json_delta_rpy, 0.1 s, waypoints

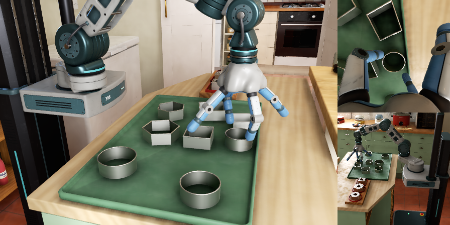R 623 -186 62, 0 0 -100, 56 -83 0, 76, tips 0 -48 157, 124 0 138, 0 48 158, -124 0 138. Base. Camera 673 -891 383, -29 88 -38, 95 30 -3

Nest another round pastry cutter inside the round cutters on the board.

{"arm": {"position": {"x": 0.4, "y": 0.3, "z": -15.7}, "thumb": {"thumb_x": 0.0, "thumb_y": -0.2, "thumb_z": 0.1}, "index": {"index_x": 0.1, "index_y": 0.0, "index_z": -0.1}, "middle": {"middle_x": 0.0, "middle_y": 0.3, "middle_z": 0.0}, "ring": {"ring_x": 0.5, "ring_y": 0.0, "ring_z": 0.5}}, "base": {"forward": 0.1, "left": 0.0, "turn_left": 0.0}}
